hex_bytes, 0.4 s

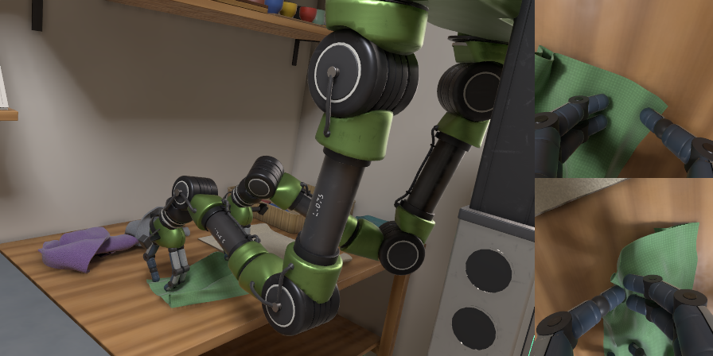R -32 466 1107, -6 100 6, 64 8 -77, 0, tips 0 -8 142, 12 8 144, -12 9 145. L -171 516 1020, 2 100 -1, -84 2 55, 31, tips 0 25 145, 12 -23 146, -12 -23 146. Base. Camera 533, 3 23 97, 99 -13 0

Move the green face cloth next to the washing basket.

800800800800800800FFC8008008008008008008008008008017FD802800800800FA780075E7C98008837DD8008837DC800800800
